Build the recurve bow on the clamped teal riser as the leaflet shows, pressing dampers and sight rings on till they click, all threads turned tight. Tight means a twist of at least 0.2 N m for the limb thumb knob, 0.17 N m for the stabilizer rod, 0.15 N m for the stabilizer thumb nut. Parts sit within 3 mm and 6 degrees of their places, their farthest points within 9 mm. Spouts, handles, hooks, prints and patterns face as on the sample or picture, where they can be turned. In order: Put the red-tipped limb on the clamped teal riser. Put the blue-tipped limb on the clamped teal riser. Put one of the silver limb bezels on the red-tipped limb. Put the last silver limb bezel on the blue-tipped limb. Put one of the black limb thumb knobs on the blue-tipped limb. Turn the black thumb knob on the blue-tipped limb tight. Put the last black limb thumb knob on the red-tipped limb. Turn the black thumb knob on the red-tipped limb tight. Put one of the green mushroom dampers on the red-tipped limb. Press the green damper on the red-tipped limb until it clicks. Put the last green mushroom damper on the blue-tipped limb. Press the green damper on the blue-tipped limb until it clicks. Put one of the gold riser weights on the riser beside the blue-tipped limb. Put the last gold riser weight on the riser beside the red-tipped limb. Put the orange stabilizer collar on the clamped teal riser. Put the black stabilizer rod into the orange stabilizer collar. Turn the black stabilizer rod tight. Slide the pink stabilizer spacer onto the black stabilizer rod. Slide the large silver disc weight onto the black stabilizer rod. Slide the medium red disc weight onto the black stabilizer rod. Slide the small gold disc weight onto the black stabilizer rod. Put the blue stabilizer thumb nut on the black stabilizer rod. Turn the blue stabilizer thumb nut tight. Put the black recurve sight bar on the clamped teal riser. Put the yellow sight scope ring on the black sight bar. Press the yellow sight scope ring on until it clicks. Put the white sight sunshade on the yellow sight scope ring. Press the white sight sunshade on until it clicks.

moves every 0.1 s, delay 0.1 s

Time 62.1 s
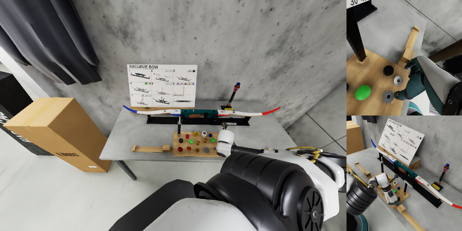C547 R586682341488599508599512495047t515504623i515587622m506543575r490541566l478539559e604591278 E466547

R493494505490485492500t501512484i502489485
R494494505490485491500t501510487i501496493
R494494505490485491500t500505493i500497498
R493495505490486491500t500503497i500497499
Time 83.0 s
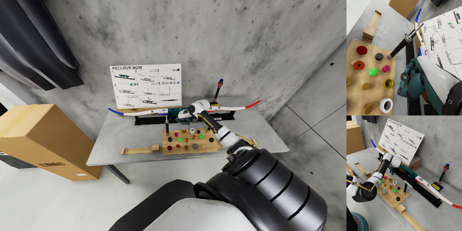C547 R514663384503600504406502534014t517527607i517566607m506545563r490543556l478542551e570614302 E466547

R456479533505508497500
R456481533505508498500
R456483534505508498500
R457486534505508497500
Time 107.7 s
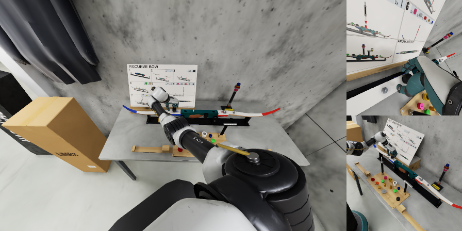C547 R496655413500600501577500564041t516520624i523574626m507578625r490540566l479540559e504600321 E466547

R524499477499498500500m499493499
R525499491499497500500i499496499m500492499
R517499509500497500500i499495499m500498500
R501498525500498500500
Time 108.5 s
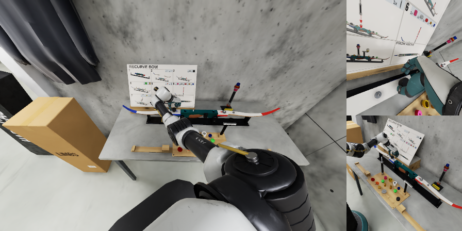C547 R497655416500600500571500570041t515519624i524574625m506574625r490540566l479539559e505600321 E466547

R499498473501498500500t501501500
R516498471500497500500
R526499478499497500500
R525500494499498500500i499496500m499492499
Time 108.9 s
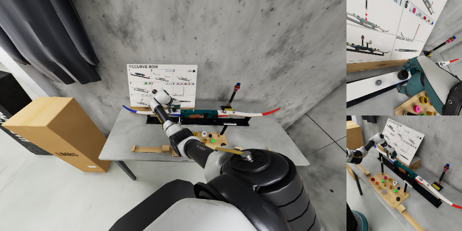C547 R501655407500600500569500573043t515520624i525579626m506576625r490540566l479539559e512613312 E466547

R517499511500498500500i499494500m500498500
R499498524500497500500i500498500
R484498526m500501500
R472498515500497500500t501500500
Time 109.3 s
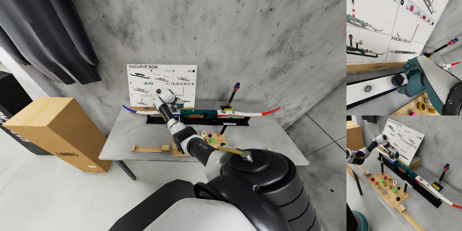C547 R502655415500600499566501575045t510514624i524574625m506574625r490540566l479539559e510607319 E466547

R472498501501497500500t505506500
R485499483i500501500
R501497473501498500500
R519497473501497500500
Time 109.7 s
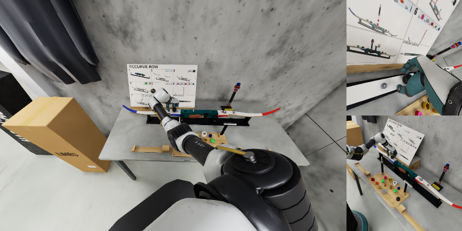C547 R496655412500600500564500577041t515519624i524574625m507576625r490540566l479539559e507606317 E466547

R528499481499497500500m499494499
R527500496499498500500m499491498
R515499512500498500500i499494499m500497499
R497498524500498499500t500499500i500498500m500500501
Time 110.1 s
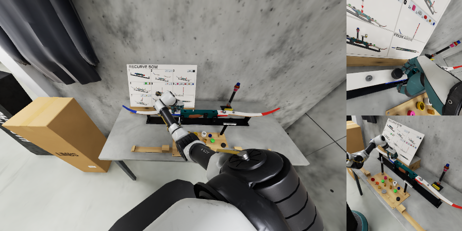C547 R505655410500600500560500580039t515520624i524575625m506573625r490540566l479539559e516614313 E466547

R480498524500497500500m500501501
R471498513500497500500t501500500
R472498499501497500500t505506500
R486498482
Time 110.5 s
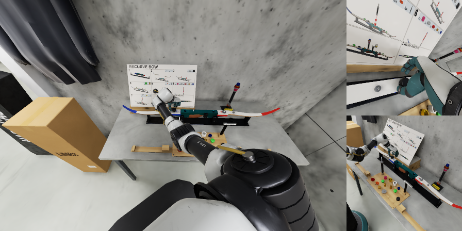C547 R498655416500600500557500582042t514518624i524574625m506574626r490540566l479539559e510607318 E466547

R503498473500498500500
R521498475500497500500
R531499484500497500500
R527500499499498500500m499491498
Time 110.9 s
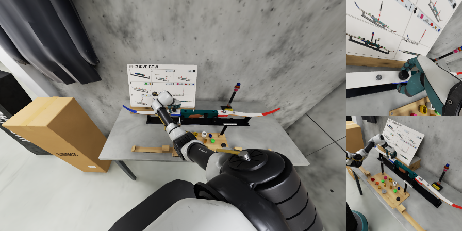C547 R500655408500600501554499584044t515520624i526579626m507579626r490540566l479539559e513614311 E466547

R514499513499498500500i498494499m500497499
R494498523500497500500i499499500m500499500
R479498521t500499500m500501500
R470498510500498500500t501500500
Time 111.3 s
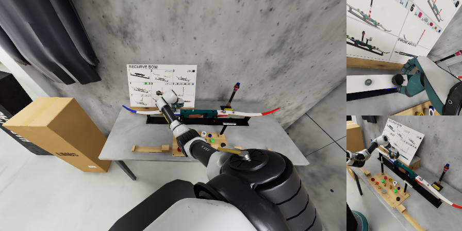C547 R502655415500600499551501586045t510514624i523574626m506574625r490540566l479539559e514610317 E466547

R472498496501497500500t506505500
R488499481501497500500t502503500
R506498473501497500500
R523498477500498500500
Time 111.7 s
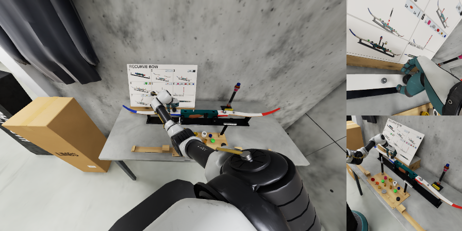C547 R496655411500600500548500588041t515519624i523574626m507576625r490540566l479539559e511611314 E466547

R529499484499498500500m499494499
R520499490m499491498
R507499494i499493499m500497500
R500498498i500494499m500499500
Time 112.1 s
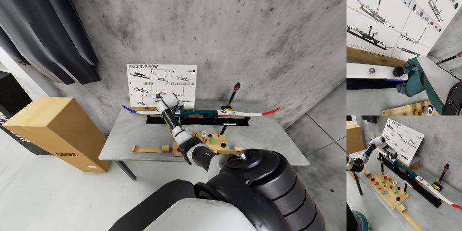C547 R504655406499600500545500589041t515519624i524577626m506574625r490540566l479539559e519618309 E466547

Rm500501500
Ri500495499m500501500
R503498506500499500500i500494499
R508498515500498500500
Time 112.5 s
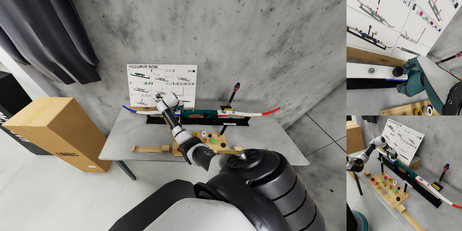C547 R504655407500600500546500589041t515519624i524575625m506574625r490540566l479539559e520618309 E466547

R499498522500498500500
R484498523500498500500i500502500
R472498513501497500500i500503501
R468497500501497500500i500503501
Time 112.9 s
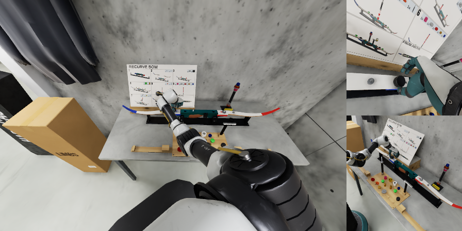C547 R502655415500600499543501590045t510513624i524572625m506574625r490540566l479539559e516612315 E466547

R480498486501497500500t504507500
R498498475t501502500
R518499476500498500500
R531498484500497500500t500499500
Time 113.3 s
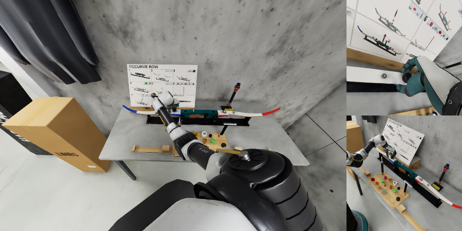C547 R496655410500600501539500592042t515520624i524574626m508580626r490540566l479539559e514614312 E466547

R531500497499497500500m498491499
R521500510499498500500m499494499
R500497520500498500500m500499500
R481498522500498500500
